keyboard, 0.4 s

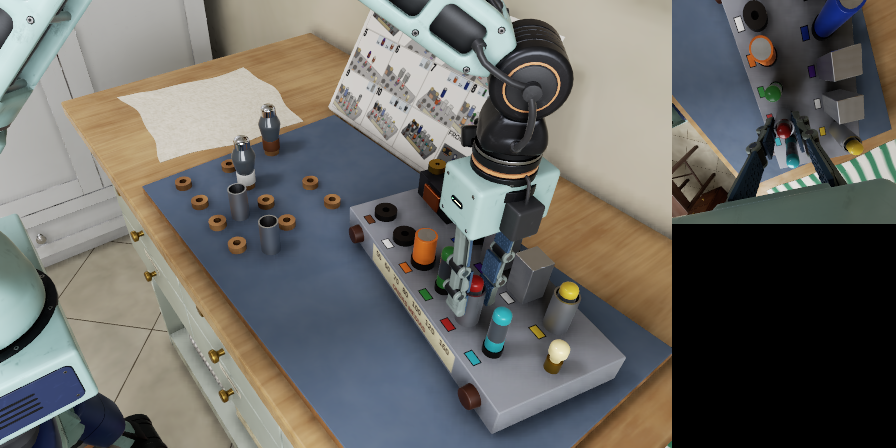R 161 486 435, 0 100 0, 91 0 40, 29. Base. Camera 600, 0 66 75, 100 0 0

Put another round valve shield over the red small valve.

> z17
